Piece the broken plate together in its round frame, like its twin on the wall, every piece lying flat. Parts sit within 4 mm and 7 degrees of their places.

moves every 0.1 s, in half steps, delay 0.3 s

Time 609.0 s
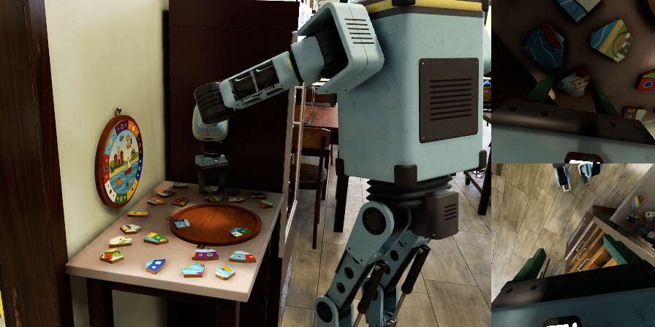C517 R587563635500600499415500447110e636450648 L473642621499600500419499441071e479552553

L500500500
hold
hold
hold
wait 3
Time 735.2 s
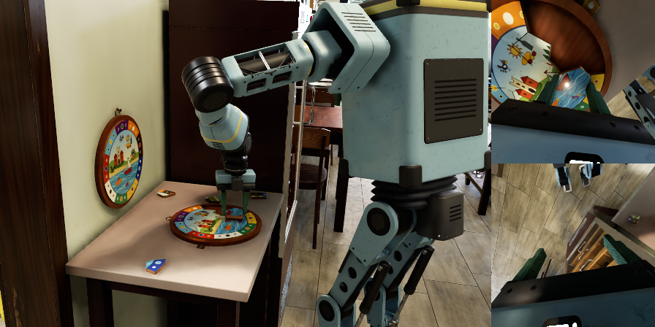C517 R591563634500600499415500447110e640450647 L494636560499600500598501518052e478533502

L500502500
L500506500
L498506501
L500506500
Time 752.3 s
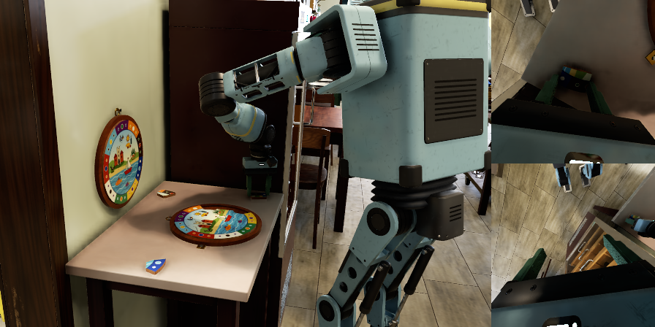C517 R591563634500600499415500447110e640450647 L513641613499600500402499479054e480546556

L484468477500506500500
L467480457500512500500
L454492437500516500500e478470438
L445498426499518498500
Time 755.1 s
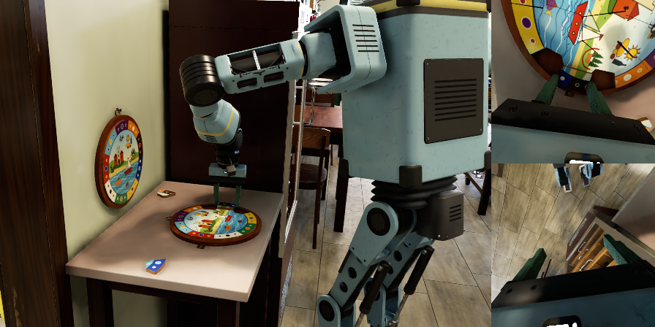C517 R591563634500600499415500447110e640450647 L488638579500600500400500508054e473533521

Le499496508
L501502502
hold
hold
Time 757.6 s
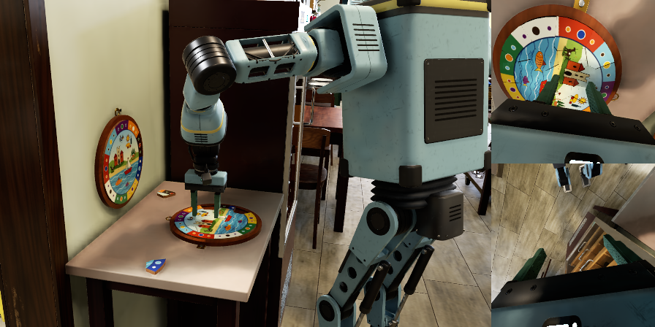C517 R591563634500600499415500447110e639450647 L471633542500600500401500513052e481520492

L454500400498504501500e525486464
L456500402500504500500
L454502400500504500500
L456502399499506498500
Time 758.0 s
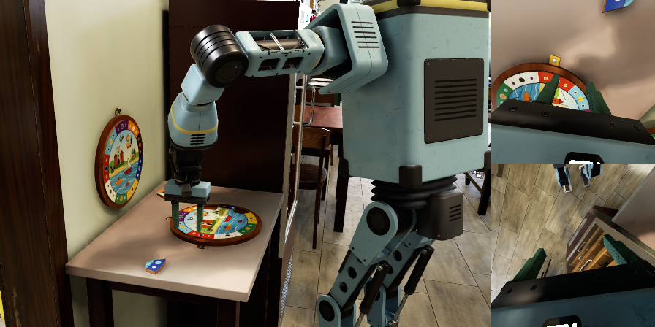C517 R591563634500600499415500447110e639450647 L461633519500600500401500516052e487516483

L459506409
L467514429500504500500
L478516451
L487510472
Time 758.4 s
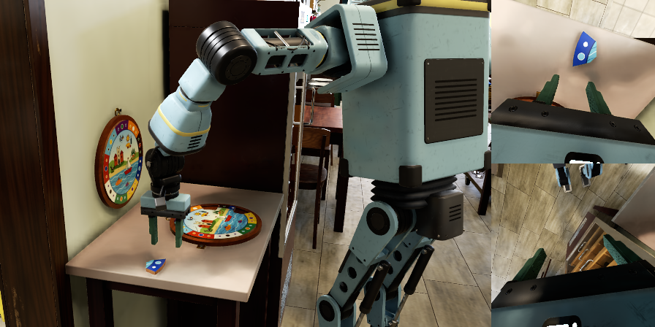C517 R591563634500600499415500447110e639450647 L451633498500600500402501519052e489514479

L494506487500502503500
hold
hold
hold
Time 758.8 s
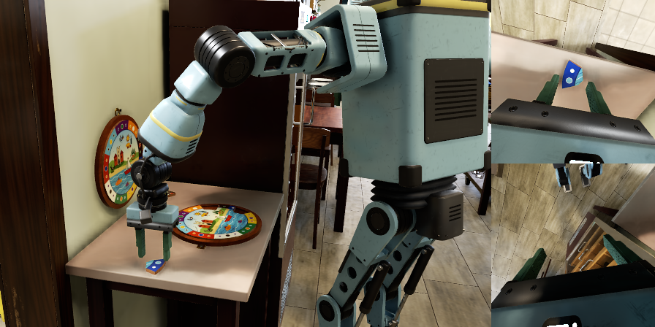C517 R591563634500600499415500447110e639450647 L448636490500600500402500521052e488516481

hold
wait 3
L500512500499500498500
L500524500
L500522503
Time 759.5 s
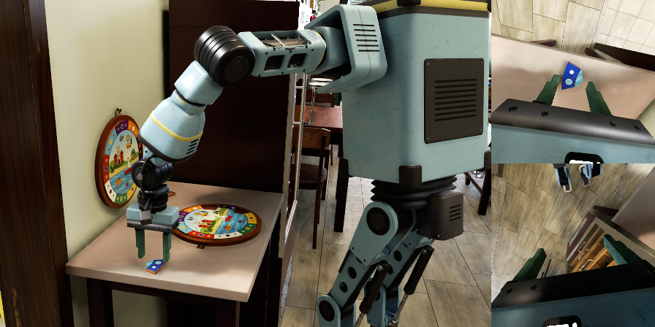C517 R591563634500600499415500447110e639450647 L448636490499600500402499521052e488516481

L501514502
Re500502500 L502508499e490502513
L502504499502500499486
hold
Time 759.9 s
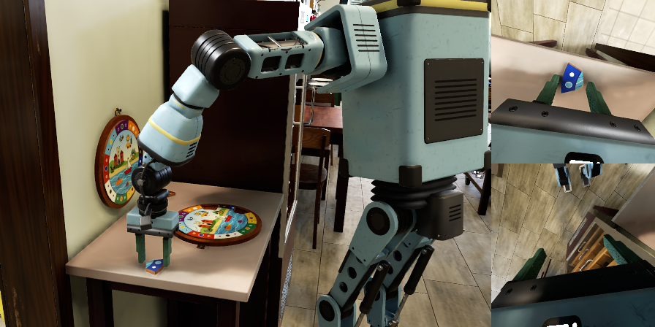C517 R591563634500600499415500447110e639450647 L448640491500600499402500521052e486518484

hold
hold
L500498500
L500488500500500500497
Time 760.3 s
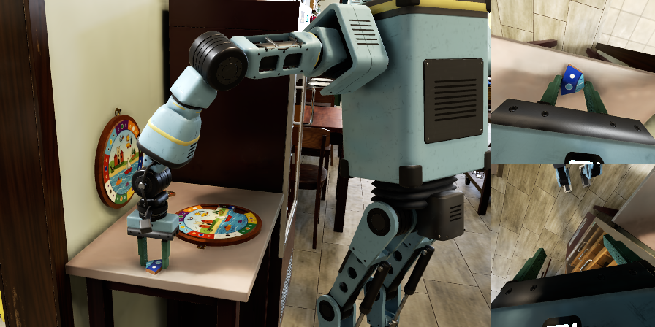C517 R591563634500600500415500447110e640450647 L448641490500600500402500521041e485518486

L501478502
L509470514500494500500
L519470529500488500500
L532480554500478500500
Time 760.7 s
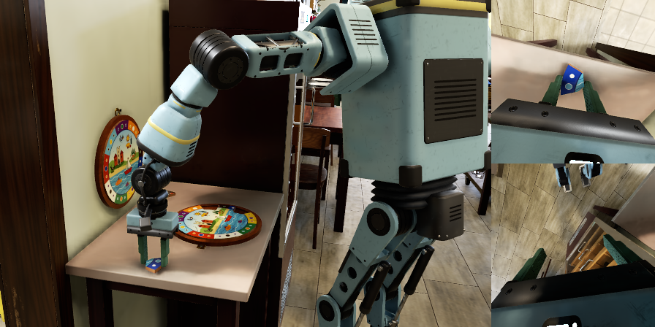C517 R591563634500600499415500447110e640450647 L448639490500600500402500521041e485518485

L545492577500470500500
L552500589500466500500
L555500592500466500500
L559500597500466500500
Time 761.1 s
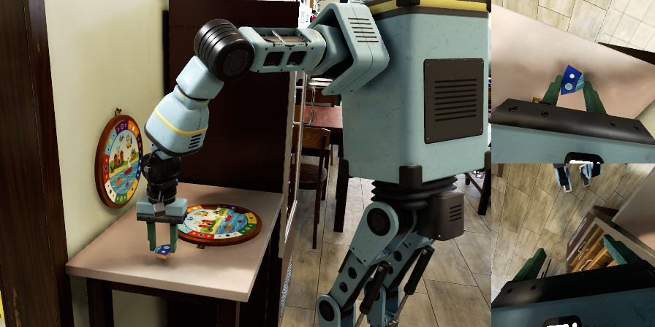C517 R591563634500600499415500447110e640450647 L455634502500600500400500506041e488512482

L564500603500464500500
L565500607500462500500
L565500607500460500500
L564500606502462499500
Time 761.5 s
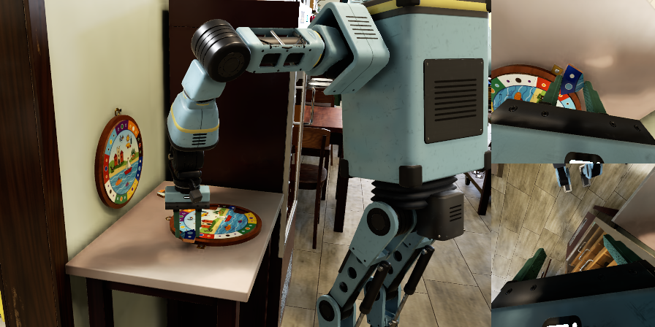C517 R591563634500600499415500447110e639450647 L466634520500600500401500483041e486513484

L565500607502462499500
L565500607499462498500
L565500607500462500500
L559500597500464500500
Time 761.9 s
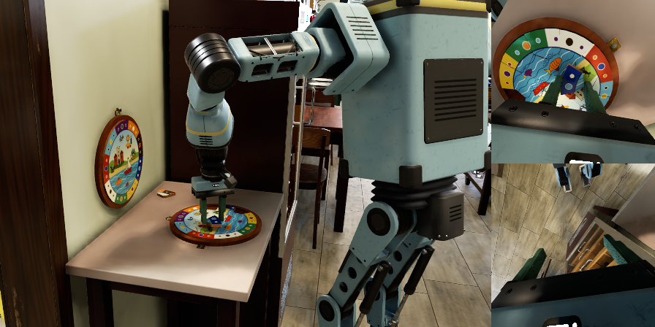C517 R591563634500600500415500447110e640450647 L483634547500600500412500453041e480523494

L548504577500466500500
L532508554500474500500
L517508530502484499500
L509506514502492499500
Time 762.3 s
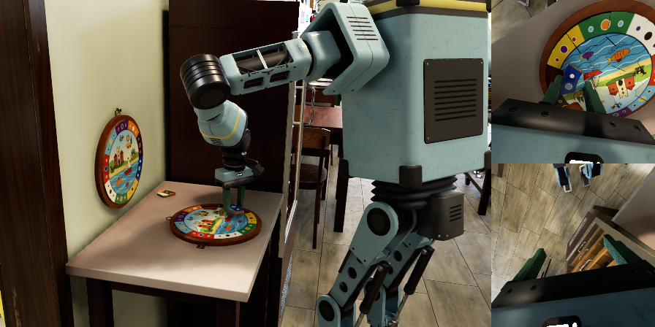C517 R591563634500600499415500447110e640450647 L494634566500600500426500433041e477532506

hold
hold
hold
hold
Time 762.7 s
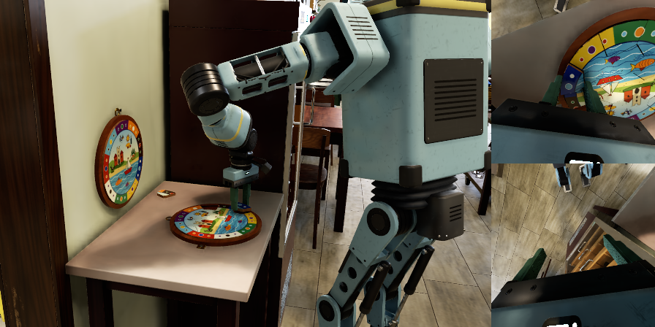C517 R591563634500600500415500447110e640450647 L498636572500600500433500425041e476537513

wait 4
L498504501
L498506501498498501500
L500508500
L500508497500500500500
L498506494
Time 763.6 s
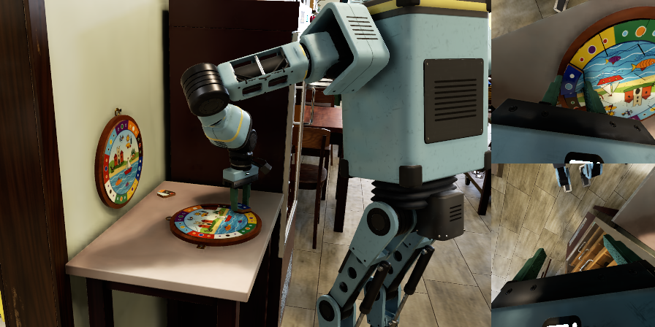C517 R591563634500600499415500447110e640450647 L498636572500600500433500425041e476537513

L498504494e498494501
hold
L500502500
hold
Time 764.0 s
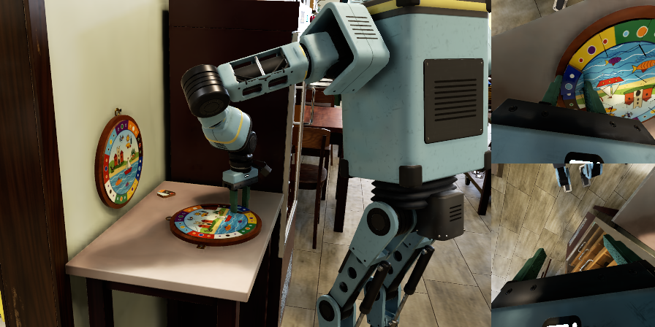C517 R591563634500600499415500447110e640450647 L498638571500600500434500425041e476538513

hold
hold
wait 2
L500500500500500500505
hold
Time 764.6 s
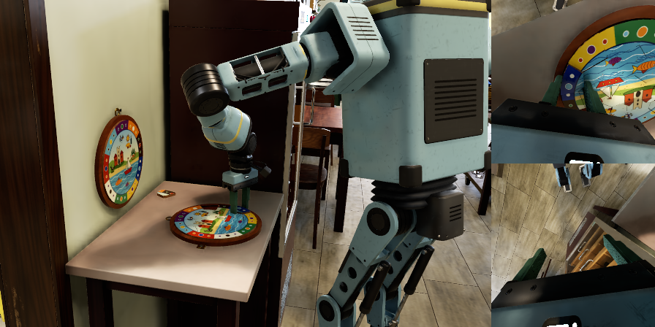C517 R591563634500600499415500447110e639450647 L498638571500600500434500425041e476538513

hold
hold
L500494500
L500482500
L494476502500500500513
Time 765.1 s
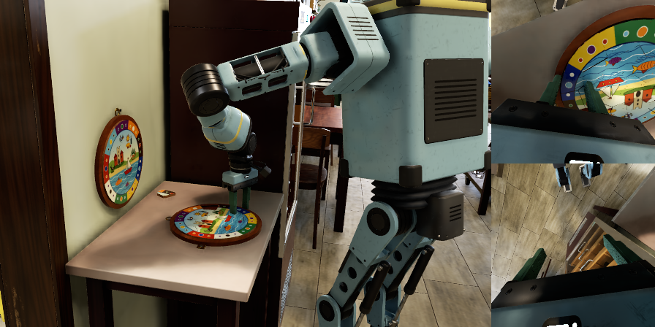C517 R591563634500600499415500447110e639450647 L498638571500600500434500425046e476538513

L482478510500498500500
L462484523500496500500
L437492537500492500500
L417500547500490500500
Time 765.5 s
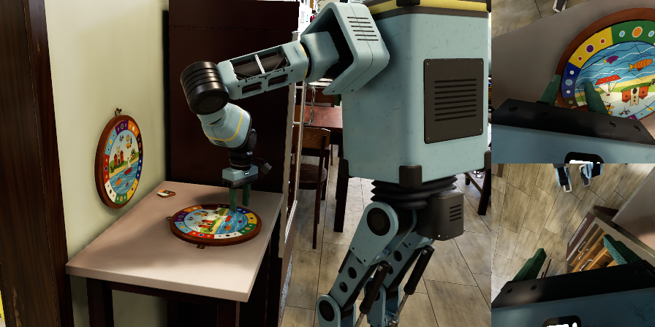C517 R591563634500600499415500447110e639450647 L497635571500600500434500425048e476536512

L407500553500490500500
L402500554500492500500
L402500554500492500500e494508552
L404500556501490502500e496508558
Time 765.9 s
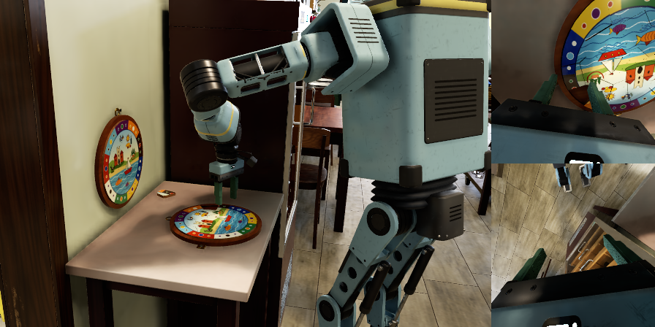C517 R591563634500600499415500447110e639450647 L484633579500600500438500422059e475536516

L402500554501490502500
L404500553500490500500
L409504549498490501500
L413504548500492503500
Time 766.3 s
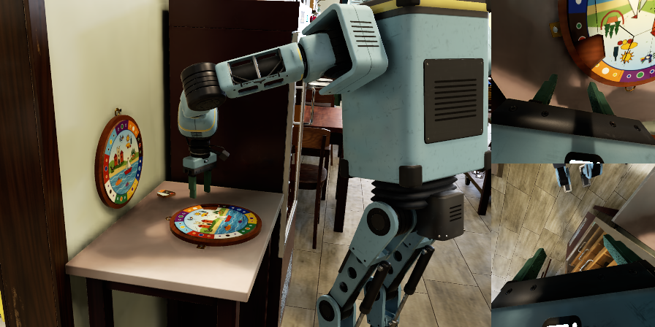C517 R591563634500600500415500447110e640449647 L460633593500600500444500417059e474539530

L429510540500492503500
L445516530500492503500
L466516518
L481510508500498500500
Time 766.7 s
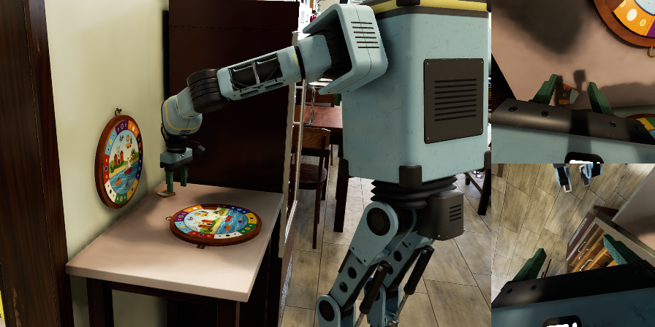C517 R591563634500600500415500447110e639450647 L441634604500600500450500413059e477544548

hold
L497502500
hold
hold
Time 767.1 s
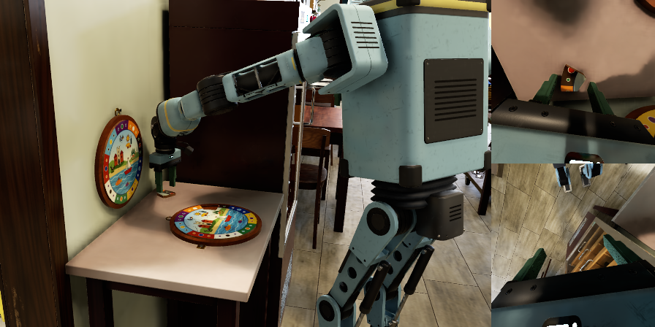C517 R591563634500600499415500447110e639450647 L434636608501600500453500412059e481547557

hold
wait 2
L500510500
L500520500
L501522502
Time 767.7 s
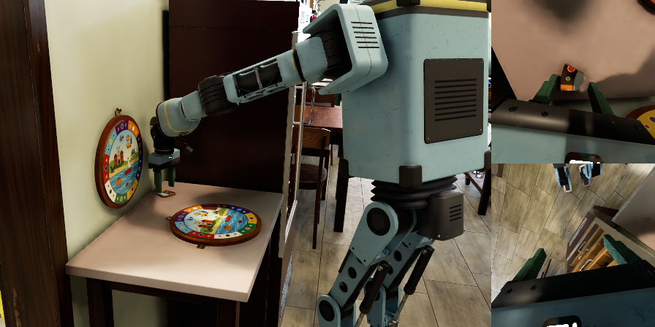C517 R591563634500600499415500447110e639450647 L434636608500600500453500412059e481547557

L500514500
L500508500
L500504500498500501486
hold
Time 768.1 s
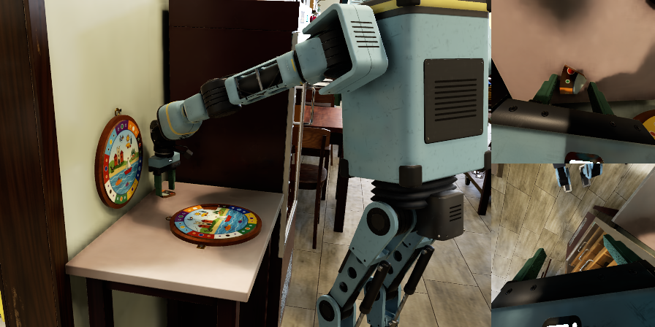C517 R591563634500600499415500447110e639450647 L434640608500600500453500412059e484550561

hold
hold
L500498500
L500488500
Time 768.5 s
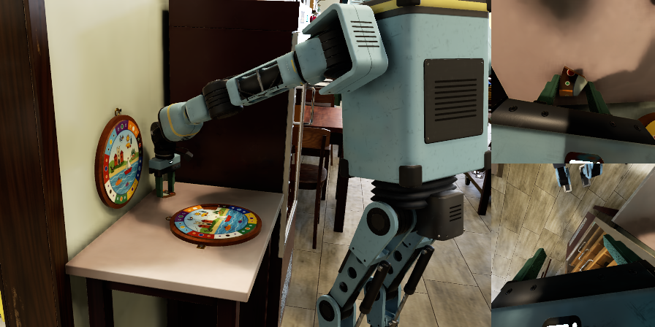C517 R591563634500600499415500447110e639450647 L434641608500600499453499412048e484550561

L500476497
L511470491500494500500
L526470481500486500500e465466433
L544480466502478499500e468466417
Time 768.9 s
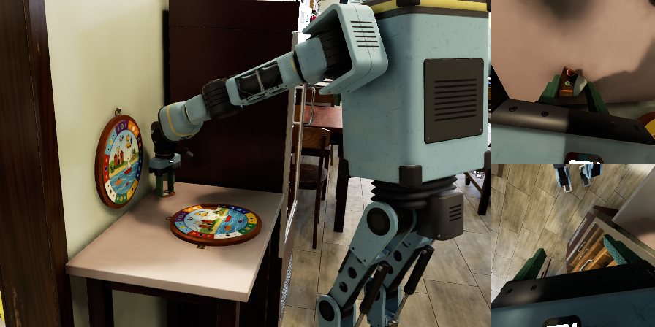C517 R591563634500600499415500447110e639450647 L434639608500600499453499412048e482548558

L561492455502470499500
L573498447500464500500
L588502438500460500500
L596500434502458499500
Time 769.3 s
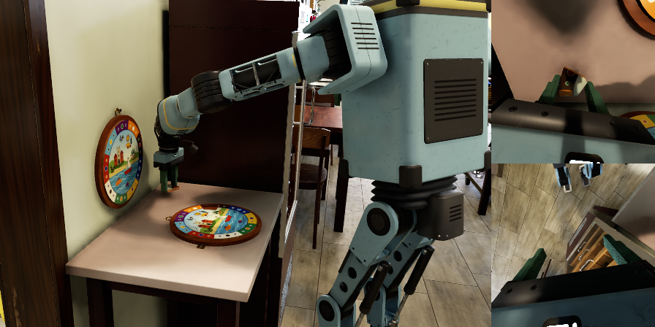C517 R591563634500600499415500447110e640449647 L441634602500600500465499406048e476542541

L597498433500458497500
L590502439500460497500
L571506452500464500500e504486458
L550508466500472500500e502490475
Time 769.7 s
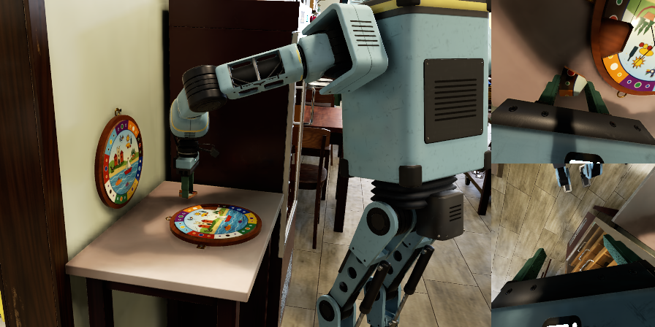C517 R591563634500600499415500447110e639450647 L458634590499600500491500400048e474539527

L529508481500482497500
L514508489499492498500
hold
hold
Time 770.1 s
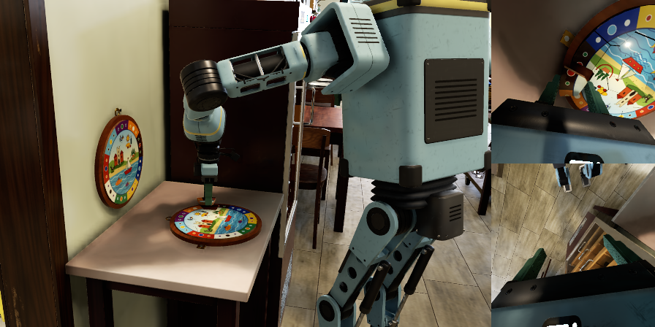C517 R591563634500600499415500447110e639449647 L473635579499600500517500401048e475535516

hold
hold
hold
hold
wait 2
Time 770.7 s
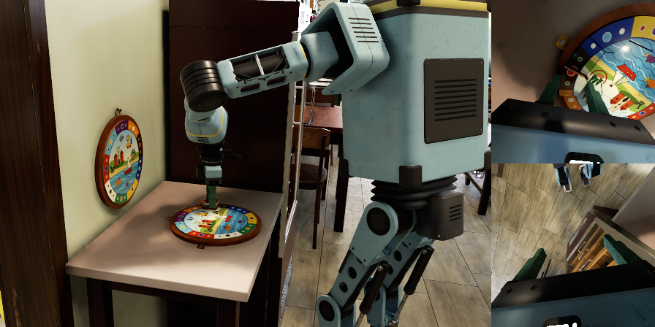C517 R591563634500600499415500447110e639450647 L475636577499600500521500402048e475536515

L501502502
L501506502
L502508499
L502508496
L502506493
L504504492
hold
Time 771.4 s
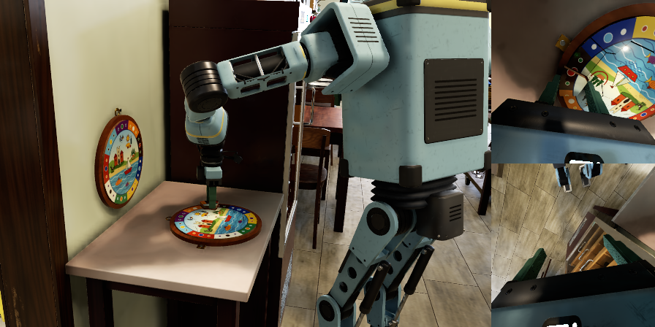C517 R591563634500600499415500447110e639450647 L475637577499600500521500402048e475536516

L502502499
L500502500
hold
hold
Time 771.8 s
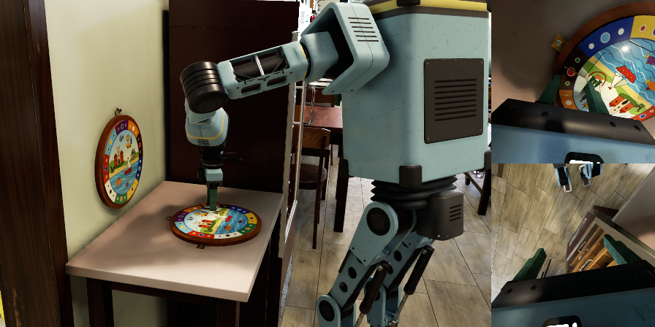C517 R591563634500600499415500447110e639450647 L476638576499600500521500402048e475536515

L500500500500500500505
hold
hold
hold
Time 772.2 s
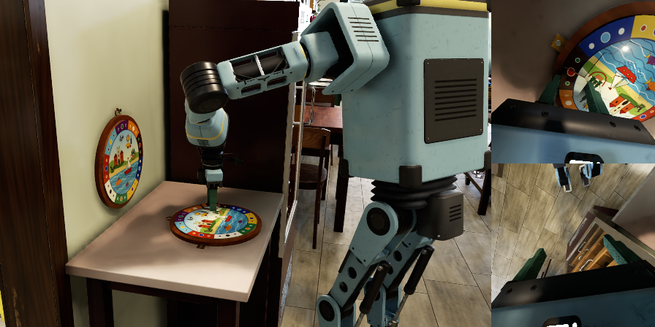C517 R591563634500600499415500447110e639450647 L476638576499600500521500402048e475537515

L500496500
L500486500
L500476497500500500537
L504470489
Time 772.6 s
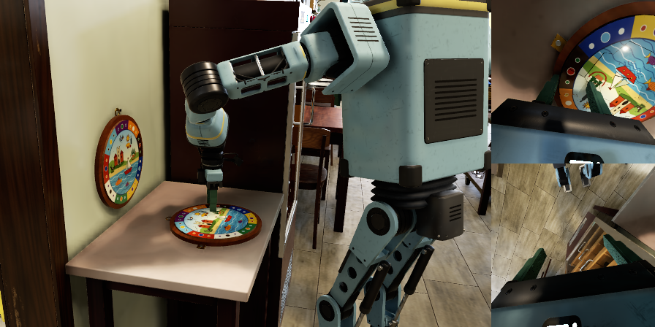C517 R591563634500600499415500447110e639450647 L476638576499600500521500402053e475537515

L508468475
L516466453
L521464434
L525454423
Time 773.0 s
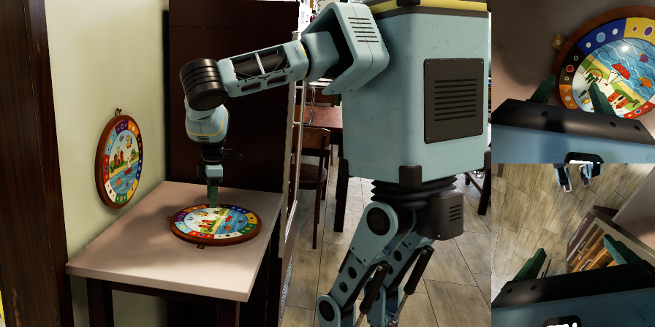C517 R591563634500600499415500447110e639450647 L477632574499600500520500402078e475533511

L529446419
L529442419
L526446422
L522456435
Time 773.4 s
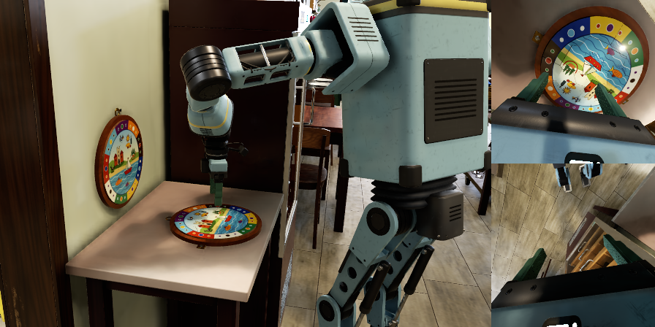C517 R591563634500600499415500447110e639450647 L481623560499600500520500402090e480522495

L517466452
L510480468e524478470
L504490483
hold
